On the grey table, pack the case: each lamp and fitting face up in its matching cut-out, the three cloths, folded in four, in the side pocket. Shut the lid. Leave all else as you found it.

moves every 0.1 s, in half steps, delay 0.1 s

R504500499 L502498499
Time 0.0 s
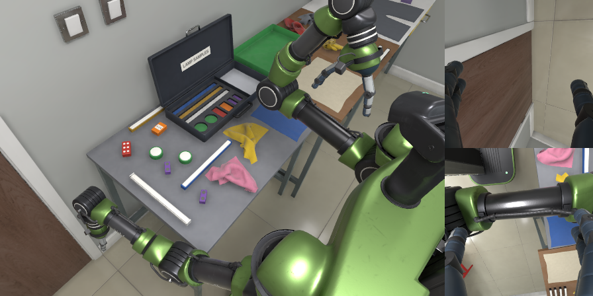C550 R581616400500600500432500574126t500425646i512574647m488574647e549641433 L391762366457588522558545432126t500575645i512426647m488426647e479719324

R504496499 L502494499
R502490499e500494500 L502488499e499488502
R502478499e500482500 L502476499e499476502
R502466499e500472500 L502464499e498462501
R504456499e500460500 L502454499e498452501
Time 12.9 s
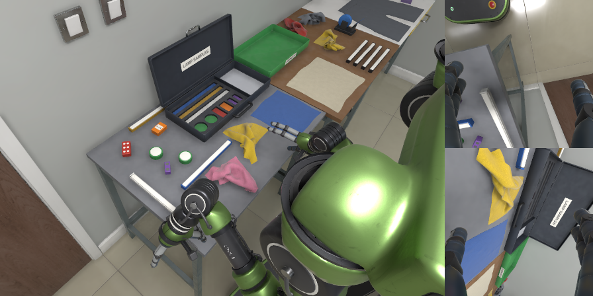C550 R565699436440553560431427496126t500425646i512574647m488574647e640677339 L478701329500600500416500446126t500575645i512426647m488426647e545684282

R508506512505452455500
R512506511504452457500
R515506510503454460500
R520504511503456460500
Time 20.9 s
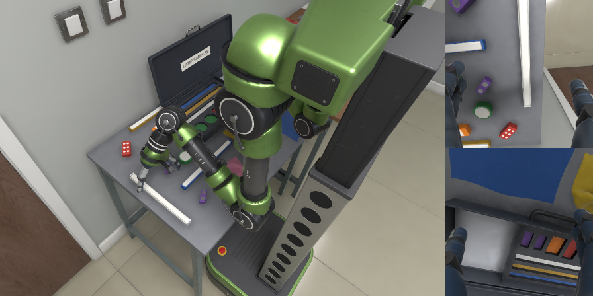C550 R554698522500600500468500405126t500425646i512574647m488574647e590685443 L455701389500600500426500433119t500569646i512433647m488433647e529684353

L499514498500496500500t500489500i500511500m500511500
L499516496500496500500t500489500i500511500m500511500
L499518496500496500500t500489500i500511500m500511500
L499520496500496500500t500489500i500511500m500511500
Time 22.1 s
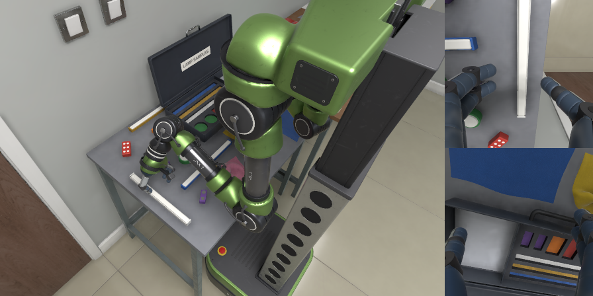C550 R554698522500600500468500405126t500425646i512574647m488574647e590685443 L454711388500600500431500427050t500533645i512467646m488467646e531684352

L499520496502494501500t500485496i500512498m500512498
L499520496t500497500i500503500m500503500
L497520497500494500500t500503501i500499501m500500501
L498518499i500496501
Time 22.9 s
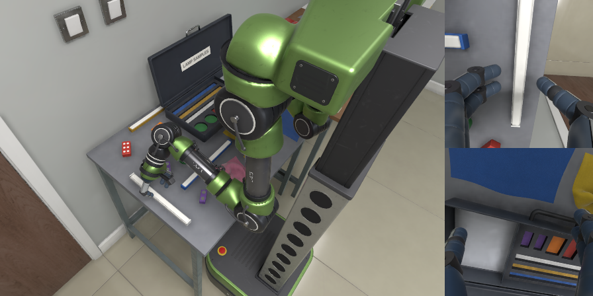C550 R554698522500600500468500405126t500425646i512574647m488574647e590685443 L453719387500600500436500424043t500531646i512470647m488470647e532684352

L499520498
L499520498
L501520498
L501520498
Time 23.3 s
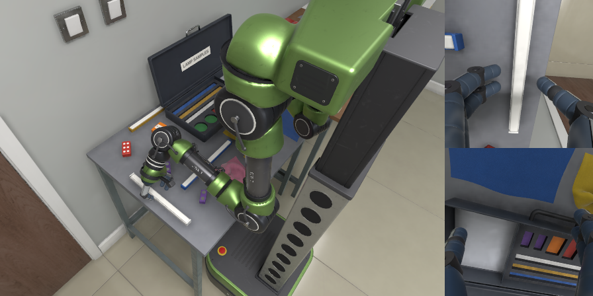C550 R554698522500600500468500405126t500425646i512574647m488574647e590685443 L453722387500600500437500423044t500531646i512470647m488470647e532683352

L500518500
L500514500
L502510499
hold
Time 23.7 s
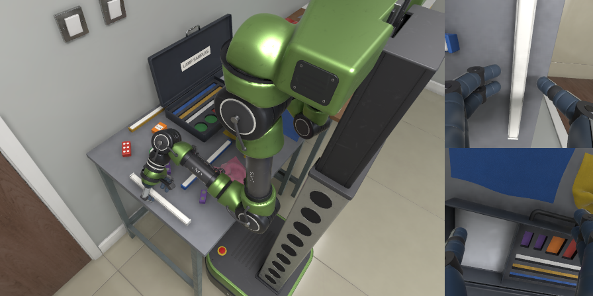C550 R554698522500600500468500405126t500425646i512574647m488574647e590685443 L452725387500600500437500423044t500531646i512470647m488470647e533683352

hold
hold
L499502498
L499506498
L500512500
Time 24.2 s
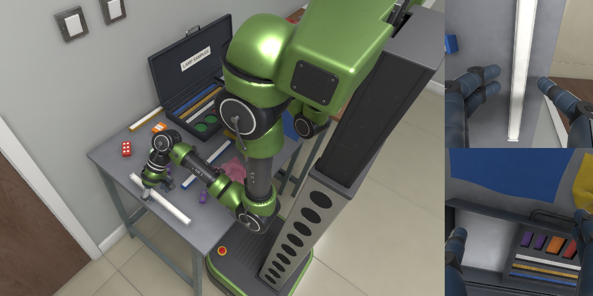C550 R554698522500600500468500405126t500425646i512574647m488574647e590685443 L452726387500600500437500423044t500531646i512470647m488470647e533683352

L500518500
L500522500501498502500
L500524500
L500518500
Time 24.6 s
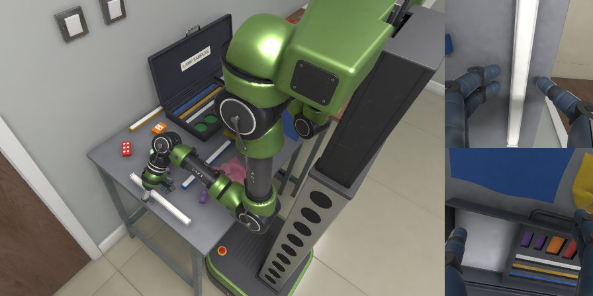C550 R554698522500600500468500405126t500425646i512574647m488574647e590685443 L452729388500600500437500422044t500531646i512470647m488470647e533683351

L502514499500500500500
hold
hold
hold
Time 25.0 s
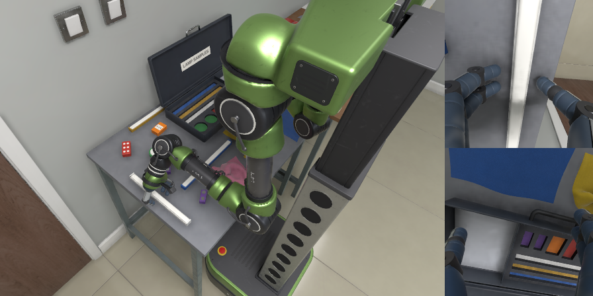C550 R554698522500600500468500405126t500425646i512574647m488574647e590685443 L452731388500600500437500422044t500531646i512470647m488470647e533683351

Lt500496500i500504500m500504500
Lt500495500i500505500m500505500
Lt500495500i500505500m500505500
Lt500495500i500505500m500505500
Lt500495500i500505500m500505500
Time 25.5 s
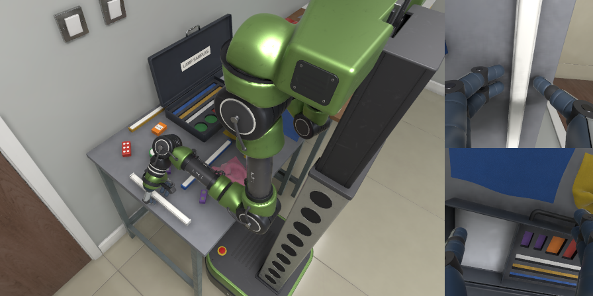C550 R554698522500600500468500405126t500425646i512574647m488574647e590685443 L452731388500600500437500422033t500525646i512475647m488476647e533683351

Lt500495500i500505500m500505500
Lt500495500i500505500m500505500
Lt500495500i500505500m500505500
Lt500495500i500505500m500505500
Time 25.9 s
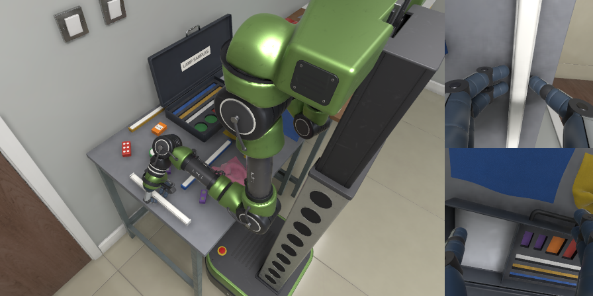C550 R554698522500600500468500405126t500425646i512574647m488574647e590685443 L452731388500600500437500422021t500520646i512481647m488481647e533683351

Lt500499500i500505500m500505500
Lt500496499i500502499m500503499
L499500498t500491496i500506497m500507497
Lt500485494i500509496m500510496
Lt500484493i500511496m500511495
Lt500485494m500512496
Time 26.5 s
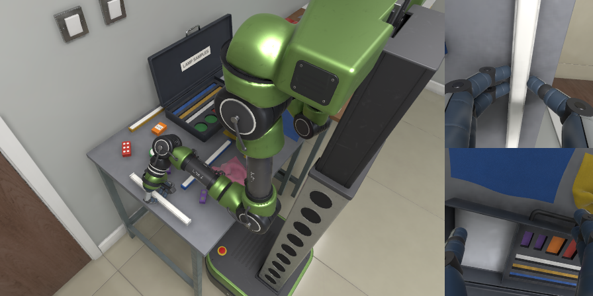C550 R554698522500600500468500405126t500425646i512574647m488574647e590685443 L452731388500600500437500422017t500517645i512483646m488483647e533683351

hold
Lt500486495
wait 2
L502490499
L502480499
L502464499
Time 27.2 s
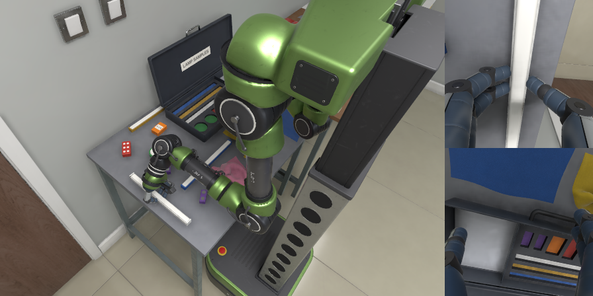C550 R554698522500600500468500405126t500425646i512574647m488574647e590685443 L452731388500600500437500422017t500517645i512483646m488483647e533683351

L503450503500502500500
L508438514500506500500
L515432531500514500500
L524432553500524500500
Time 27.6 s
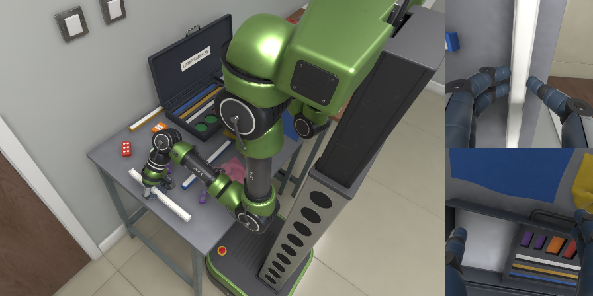C550 R554698522500600500468500405126t500425646i512574647m488574647e590685443 L453722389499600500436500423017t500517645i512483646m488483647e532684352

L532440574499532498500
L539456591499538498500
L540472601500542500500
L540486607502542499500
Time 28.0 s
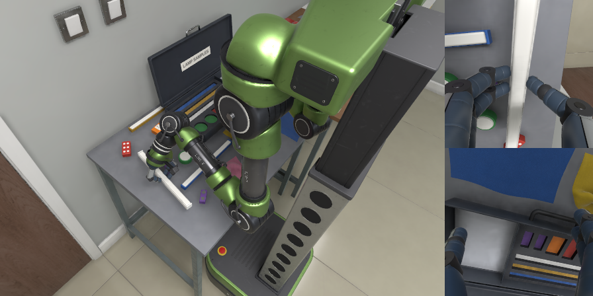C550 R554698522500600500468500405126t500425646i512574647m488574647e590685443 L458713402499600499422499437017t500517645i512483646m488483647e526684353

L541494611502542499500
L541498611501542498500
L541500611501544498500
L541500611501544498500
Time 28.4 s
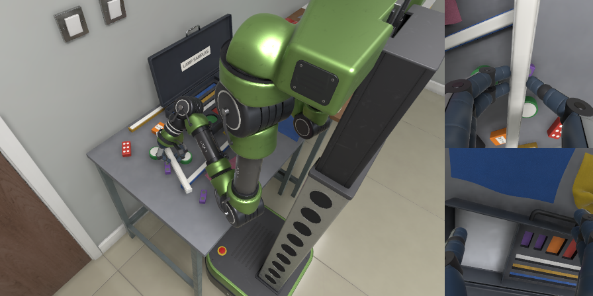C550 R554698522500600500468500405126t500425646i512574647m488574647e590685443 L465711421499600499409499459017t500517645i512483646m488483647e520685359

L541500611502544499500
L541498611502542499500
L541498611502542499500
L539498612502542499500
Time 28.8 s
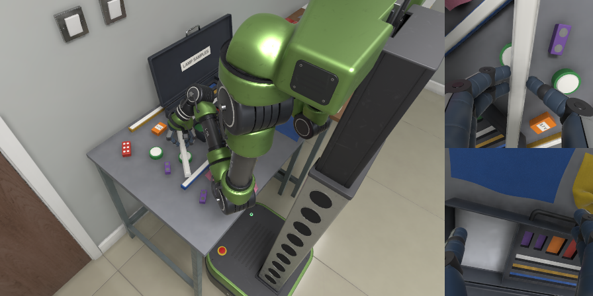C550 R554698522500600500468500405126t500425646i512574647m488574647e590685443 L471712438500600499402500481017t500517645i512483646m488483647e517685366

L541498611502544499500
L539498612502544499500
L541498611502544499500
L538498610502542499500
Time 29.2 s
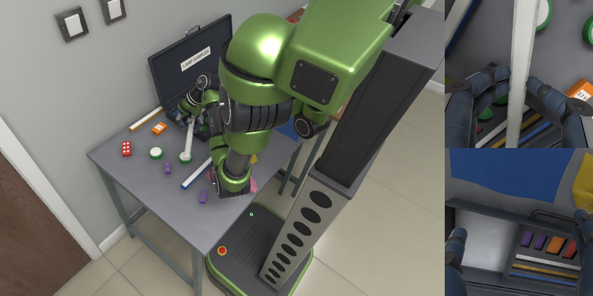C550 R554698522500600500468500405126t500425646i512574647m488574647e590685443 L479712460500600499400500510017t500517645i512483646m488483647e514683381

L538498610502542499500
L538498610502542499500
L538498610502542499500
L538500610502542499500
